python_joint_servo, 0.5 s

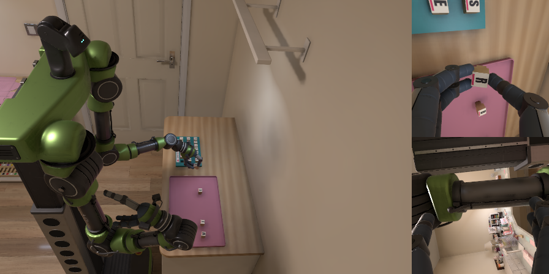R joints 17 0 129 0 108 0, 176 -250 582, -95 29 -11, 10 -4 -99, 126, tips 0 -75 146, 12 74 147, -12 74 147. L joints 29 -12 94 58 -39 109, 493 348 93, 41 -3 -91, 90 -14 41, 17, tips 0 17 144, 12 -17 146, -12 -17 146. Torso joints 785. Base. Camera 348 -781 1410, 12 71 -69, 99 -7 10
right.servo_j([0.301, -0.001, 2.245, 0.000, 1.879, 0.003])
right.gripper.move(0.126)
right.move_thumb(0.000, -0.075, 0.146)
right.move_index(0.012, 0.074, 0.147)
right.move_middle(-0.012, 0.074, 0.147)
left.servo_j([0.508, -0.208, 1.643, 1.012, -0.673, 1.905])
left.gripper.move(0.017)
left.move_thumb(0.000, 0.017, 0.144)
left.move_index(0.012, -0.017, 0.146)
left.move_middle(-0.012, -0.017, 0.146)
torso.move(0.785)
base.move(0.000, 0.000, 0.000)

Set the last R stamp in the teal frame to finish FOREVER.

left.servo_j([0.671, -0.086, 1.623, 0.485, -1.010, 2.314])
left.gripper.move(0.002)
left.move_thumb(0.000, 0.006, 0.141)
left.move_index(0.012, -0.008, 0.143)
left.move_middle(-0.012, -0.008, 0.143)
